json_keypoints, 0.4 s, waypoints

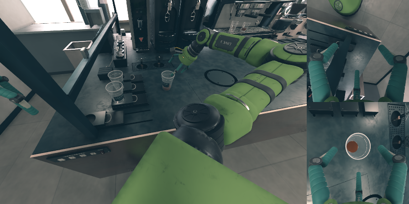R 307 -615 1061, 53 2 -85, 81 -32 50, 102. L 450 -1 1204, 0 0 -100, 0 100 0, 102. Camera 94 -66 1398, 37 -56 -74, -83 -56 0
{"right": {"points": [243.9, -617.2, 1163.2, 258.0, -595.3, 1031.1, 356.6, -634.0, 1091.5]}, "left": {"points": [450.4, -0.9, 1323.6, 450.3, 60.0, 1203.6, 450.5, -62.0, 1203.7]}}

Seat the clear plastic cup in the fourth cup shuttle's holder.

{"right": {"points": [287.9, -617.3, 1089.2, 302.4, -596.6, 957.0, 400.9, -634.7, 1018.1]}, "left": {"points": [450.2, -0.9, 1323.6, 450.2, 60.0, 1203.6, 450.3, -62.0, 1203.6]}}
